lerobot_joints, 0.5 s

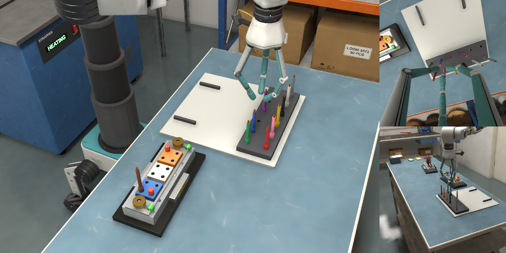R joints 60 32 -70 86 65 -92 7, 630 -178 143, -1 0 -100, 74 67 -1, 20, tips 0 -17 199, 14 8 200, -15 8 199. Torso joints 511. Base. Camera 868 -935 754, -37 64 -67, 89 46 -5
{"j1.pos": 60.5, "j2.pos": 31.8, "j3.pos": -69.6, "j4.pos": 85.6, "j5.pos": 65.0, "j6.pos": -92.1, "j7.pos": 6.8, "grip.pos": 12, "thumb_x.pos": 0.0, "thumb_y.pos": -16.5, "thumb_z.pos": 199.1, "index_x.pos": 14.0, "index_y.pos": 8.3, "index_z.pos": 199.9, "middle_x.pos": -14.7, "middle_y.pos": 8.4, "middle_z.pos": 199.1, "t1.pos": 510.6, "forward.pos": 0.0, "left.pos": 0.0, "turn_left.pos": 0.0}

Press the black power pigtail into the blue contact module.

{"j1.pos": 62.0, "j2.pos": 17.8, "j3.pos": -72.5, "j4.pos": 69.2, "j5.pos": 62.0, "j6.pos": -87.6, "j7.pos": 6.1, "grip.pos": 12, "thumb_x.pos": 0.0, "thumb_y.pos": -16.6, "thumb_z.pos": 199.0, "index_x.pos": 14.0, "index_y.pos": 8.4, "index_z.pos": 199.8, "middle_x.pos": -14.8, "middle_y.pos": 8.5, "middle_z.pos": 199.1, "t1.pos": 511.2, "forward.pos": 0.0, "left.pos": 0.0, "turn_left.pos": 0.0}
